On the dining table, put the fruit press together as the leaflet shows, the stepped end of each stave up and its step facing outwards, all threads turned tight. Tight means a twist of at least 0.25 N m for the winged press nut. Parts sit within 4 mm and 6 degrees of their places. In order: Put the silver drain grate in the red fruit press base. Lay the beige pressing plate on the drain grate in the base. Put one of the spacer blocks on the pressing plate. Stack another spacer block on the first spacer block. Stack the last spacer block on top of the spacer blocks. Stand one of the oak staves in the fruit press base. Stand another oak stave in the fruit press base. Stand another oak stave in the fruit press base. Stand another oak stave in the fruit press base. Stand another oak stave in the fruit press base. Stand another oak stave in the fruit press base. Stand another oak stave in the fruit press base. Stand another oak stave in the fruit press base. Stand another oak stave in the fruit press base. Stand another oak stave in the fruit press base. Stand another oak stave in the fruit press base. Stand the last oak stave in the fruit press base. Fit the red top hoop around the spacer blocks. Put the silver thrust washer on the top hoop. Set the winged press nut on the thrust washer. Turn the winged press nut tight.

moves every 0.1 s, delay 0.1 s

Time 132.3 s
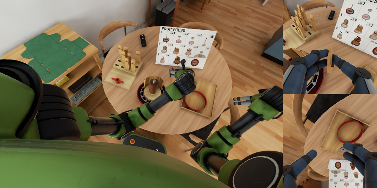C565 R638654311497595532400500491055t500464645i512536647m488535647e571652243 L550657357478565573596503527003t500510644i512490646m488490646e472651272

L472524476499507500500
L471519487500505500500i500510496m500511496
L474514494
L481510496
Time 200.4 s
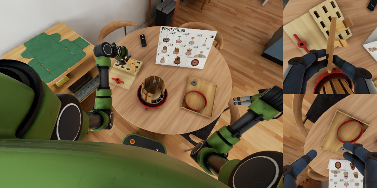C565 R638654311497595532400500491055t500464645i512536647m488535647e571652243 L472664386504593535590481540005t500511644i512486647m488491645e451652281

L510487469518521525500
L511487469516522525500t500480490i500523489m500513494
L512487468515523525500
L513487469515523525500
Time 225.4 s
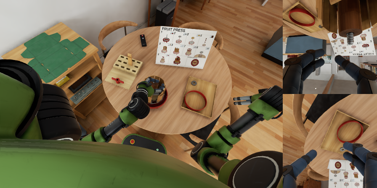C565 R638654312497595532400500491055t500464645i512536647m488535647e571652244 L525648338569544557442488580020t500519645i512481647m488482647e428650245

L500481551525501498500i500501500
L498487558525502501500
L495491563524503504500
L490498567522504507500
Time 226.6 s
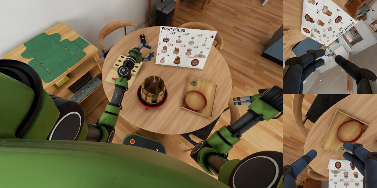C565 R638654311497595532400500491055t500464645i512536647m488535647e571652243 L512647396577528557472434570020t500519645i512482647m488482647e452654268

L456524541489512518500
L457523535486511517500
L458522529484511516500
L461521525482510515500
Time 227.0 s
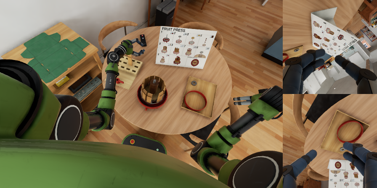C565 R638654311497595532400500491055t500464645i512536647m488535647e571652243 L496657411576551540498440580020t500519645i512482647m488482647e451649291

L463520521480509513500
L466518517479508512500
L469517514479507511500
L472516511478507509500
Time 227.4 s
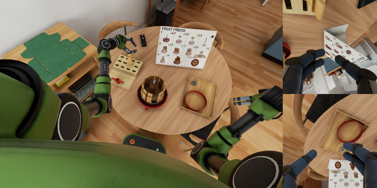C565 R638654311497595532400500491055t500464645i512536647m488535647e571652243 L484665418570569518515461591020t500519645i512482647m488482647e447641308

L476516509477506507500
L481514507477505506500
L487513505478505504500
L492515502483504503500
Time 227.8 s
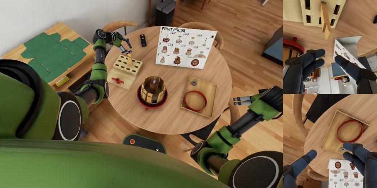C565 R638654311497595532400500491055t500464645i512536647m488535647e571652243 L476671421565576494524488596020t500519645i512482647m488482647e444630323

L496517500490502502500
L498515499
L499508499499500501500
L500502499
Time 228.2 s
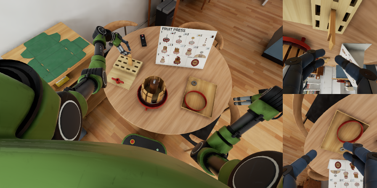C565 R638654311497595532400500491055t500464645i512536647m488535647e571652242 L475676421563575483526500596020t500519645i512482647m488482647e443625328

hold
hold
hold
L501503501
L502507502
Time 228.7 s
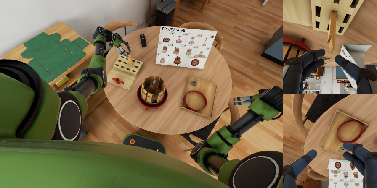C565 R638654311497595532400500491055t500464645i512536647m488535647e571652243 L475676421563576483526500596020t500519645i512482647m488482647e443625328

L502511501
L501512500
L500513498
L499513498
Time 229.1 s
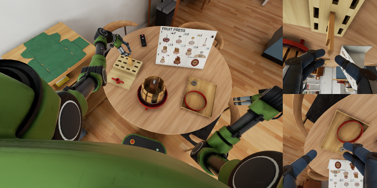C565 R638654311497595532400500491055t500464645i512536647m488535647e571652243 L475680422563576483526500596020t500519645i512482647m488482647e443623330

L499513497
L499512497
L499512497
L499511497
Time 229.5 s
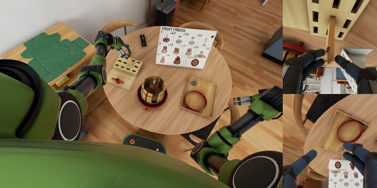C565 R638654311497595532400500491055t500464645i512536647m488535647e571652243 L475685421563576483526500596020t500519645i512482647m488482647e443622330

L499507498
L500503498
hold
hold
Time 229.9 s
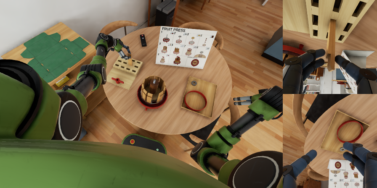C565 R638654311497595532400500491055t500464645i512536647m488535647e571652243 L475687421563576483526500596020t500519645i512482647m488482647e443622331

hold
Lt500497500i500504500m500504500
L500500499t500496500i500505500m500505500
Li500505500m500505500
Lt500496501i500505500m500505500
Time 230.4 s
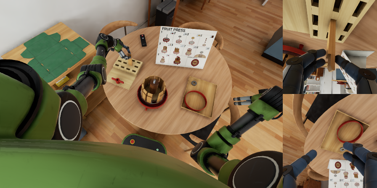C565 R638654311497595532400500491055t500464645i512536647m488535647e571652243 L475688421563576483526500596014t500516645i512485647m488485647e443622331

Lt500496501i500505500m500505500
Lt500500499i500501500m500501500
Lt500490495i500509496m500507497
Lt500480489i500516492m500514493
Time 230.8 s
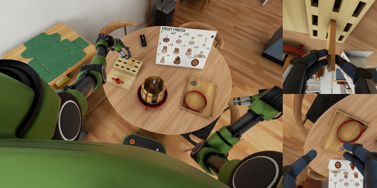C565 R638654311497595532400500491055t500464645i512536647m488535647e571652243 L475688421563576483526500596010t500515646i512487647m488489647e443622331

Lt500478488i500518491m500516492
Lt500477488i500520491m500518491
L500494499t500476487i500522489m500520490
L499485499t500475486i500523488m500521489
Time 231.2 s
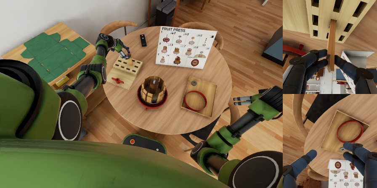C565 R638654311497595532400500491055t500464645i512536647m488535647e571652243 L475688421563576482526501596006t500512644i512488646m488490646e443622331

L499474500
L499462500
L500452500
L500444498
